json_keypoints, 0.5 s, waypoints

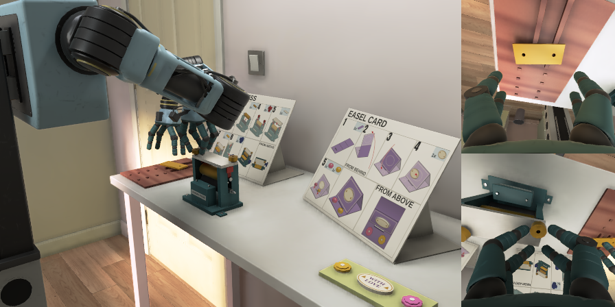R 439 66 148, 11 2 -99, -23 97 0, 27, tips 18 -21 131, 19 22 131, -19 13 129, -19 -14 129. L 466 326 86, -18 -4 -98, 24 -97 0, 109, tips 19 62 131, 19 -63 131, -19 -63 131, -19 63 131. Base. Camera -228 -994 479, 57 78 -27, 80 -60 -3
{"right": {"points": [425.0, 62.8, 266.9, 444.1, 42.6, 147.9, 433.4, 88.5, 147.7], "thumb": [18.1, -20.8, 131.5], "index": [18.6, 22.4, 130.9], "middle": [-18.6, 13.5, 129.1], "ring": [-18.6, -13.6, 129.3]}, "left": {"points": [488.6, 331.2, 203.4, 481.7, 263.9, 85.3, 451.3, 388.8, 85.8], "thumb": [19.0, 62.2, 130.9], "index": [18.6, -62.6, 131.0], "middle": [-18.6, -63.0, 131.1], "ring": [-18.6, 62.8, 131.1]}, "base": [0.0, 0.0, 0.000]}

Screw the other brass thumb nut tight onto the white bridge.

{"right": {"points": [422.0, 65.4, 267.0, 448.5, 77.7, 147.7, 396.7, 81.3, 147.9], "thumb": [18.2, -23.5, 131.1], "index": [18.6, 24.1, 131.0], "middle": [-18.6, 23.3, 130.9], "ring": [-18.6, -22.7, 130.3]}, "left": {"points": [488.4, 330.6, 203.7, 482.3, 263.3, 85.5, 450.7, 388.0, 86.1], "thumb": [19.0, 62.4, 130.9], "index": [18.6, -62.5, 131.1], "middle": [-18.6, -62.3, 131.0], "ring": [-18.6, 62.4, 130.8]}, "base": [0.4, 0.0, 0.000]}
